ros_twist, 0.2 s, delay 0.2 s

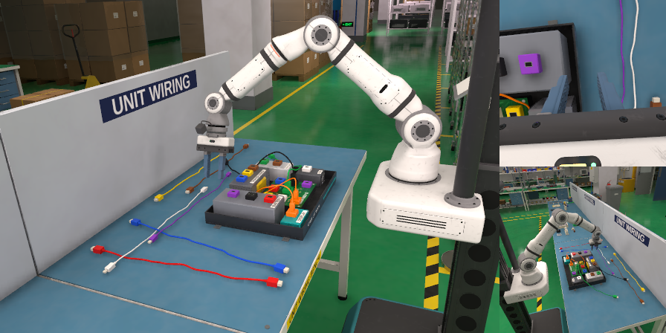R 640 238 124, -1 30 -95, 100 0 -1, 38. Base. Camera 25 1320 636, 38 -85 -37, -92 -40 -4

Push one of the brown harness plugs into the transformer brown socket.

twist: {linear: {x: 0.190, y: -0.176, z: -0.022}, angular: {x: 0.80, y: 0.01, z: -0.01}}
gripper: {position: 0.038}
cmd_vel: {linear: {x: 0.000, y: 0.000}, angular: {z: 0.00}}
